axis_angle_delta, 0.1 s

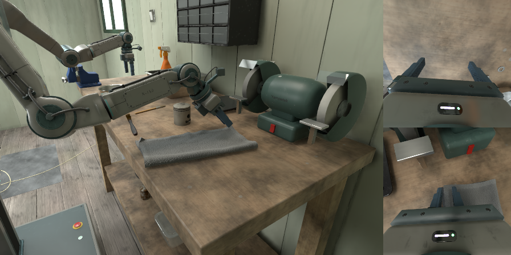R 701 -492 39, 61 -22 -76, -26 -96 7, 24. L 685 464 66, 0 0 -100, 0 -100 0, 110. Camera 230 -1034 327, 48 78 -40, 85 -53 -1

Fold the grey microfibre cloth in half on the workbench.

right position: 0.0 0.0 0.0; rotation: 0.03 -0.10 0.99 0.1
left position: 0.0 0.0 0.0; rotation: -0.06 -0.99 0.14 0.1
